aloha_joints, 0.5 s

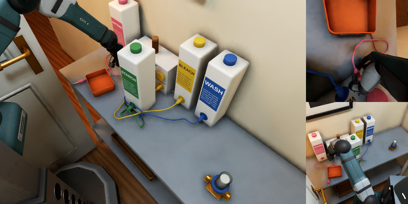R joints 56 52 93 13 -105, 372 -527 32, -23 -70 -68, 66 40 -64, 10, tips 19 29 106, 19 62 107, 6 46 63. Torso joints 705. Base. Camera -374 -441 760, 58 -14 -80, -25 -97 -1
[0.977, 0.907, 1.619, 0.219, -1.834, 0.10, 0.019, 0.029, 0.106, 0.019, 0.062, 0.107, 0.006, 0.046, 0.063, 0.705, 0.000, 0.000, 0.000]

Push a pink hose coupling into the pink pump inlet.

[0.976, 0.895, 1.637, 0.227, -1.800, 0.12, 0.017, 0.029, 0.106, 0.018, 0.065, 0.108, 0.006, 0.044, 0.074, 0.705, 0.000, 0.000, 0.000]
